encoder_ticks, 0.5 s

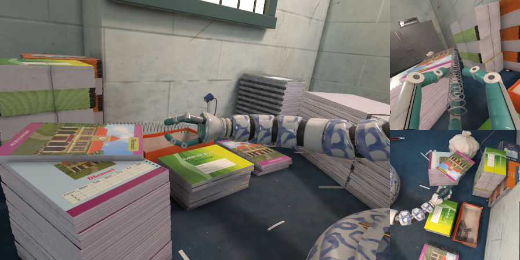R joints -8 3 5 17 106 -20 38, 715 104 244, 45 90 0, 58 -29 -76, 34, tips 0 -25 146, 21 12 146, -22 13 147. Torso joints 46. Camera 140 490 480, 73 -61 -33, -61 -78 9
1956,2087,2102,2246,3250,1823,2480,34,0,-25,146,21,12,146,-22,13,147,46

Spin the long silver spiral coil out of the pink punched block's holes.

1896,2086,2133,2241,3336,1833,3163,34,0,-25,146,21,12,146,-22,13,147,46
